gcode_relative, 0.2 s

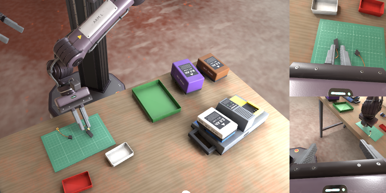R 379 -38 177, -7 88 -48, 93 23 28, 110. L 573 331 29, 41 53 -74, 79 -61 0, 12. Camera 1030 656 783, -65 -17 -74, -31 95 5

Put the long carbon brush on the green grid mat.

T2 G91 G1 X-2.4 Y-3.6 Z11.6
